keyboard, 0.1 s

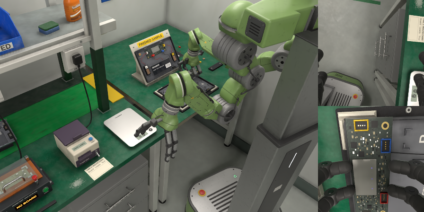R 196 934 1358, -6 99 9, 69 10 -72, 44, tips 18 -31 133, 18 29 131, -18 30 130, -18 -30 131. L 8 779 687, -32 93 -21, -75 -11 66, 126, tips 18 74 147, 18 -74 147, -18 -74 147, -18 74 147. Base. Camera 1746, 2 65 76, 100 -3 0

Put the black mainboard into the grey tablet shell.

R> a15 f6 s13 x15
